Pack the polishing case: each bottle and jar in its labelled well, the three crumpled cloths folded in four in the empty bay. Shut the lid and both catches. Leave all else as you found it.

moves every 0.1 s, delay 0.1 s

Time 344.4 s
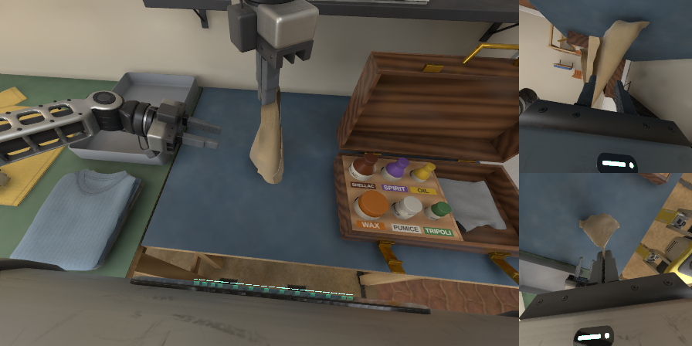C558 R499552318500600500547500412002e556470282 L474584328595531497503500600033e379547274 E505558

hold
hold
hold
hold
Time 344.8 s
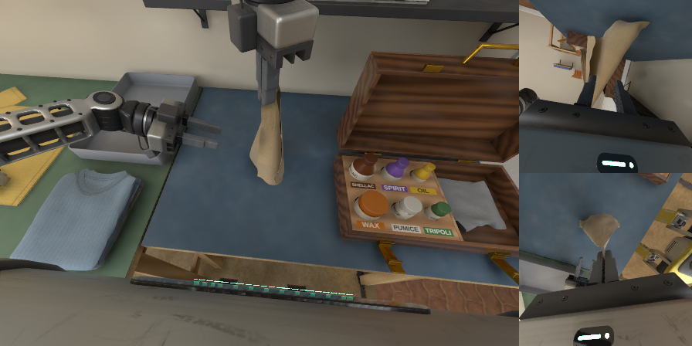C558 R499552318500600500547500412002e556470282 L474584328595531497503500600033e379547274 E505558

L502502499501501500500
L505505497501502501497
L510510495500504503500
L513513493500506504500
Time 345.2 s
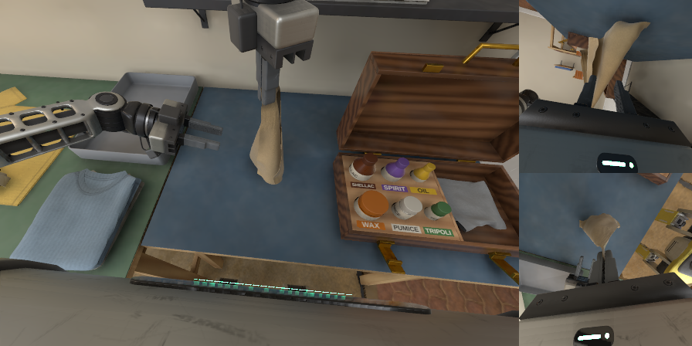C558 R499552318500600500547500412002e556470282 L475585327595532496504500600030e380548275 E505558

L515515491501507504500
L515516490501507505500
R500500499 L516516491501507505500
L516516491501507505497
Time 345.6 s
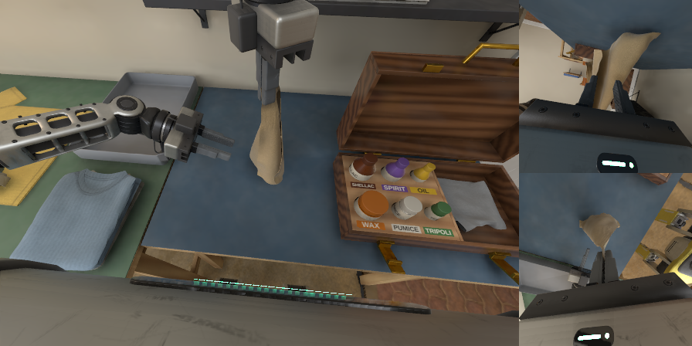C558 R499552318500600500547500412002e556470282 L481592323592538487514499599030e384551280 E505558

L515516491501507505500
L515515491501506504500
L514512493501505503500
L511510494500503503500
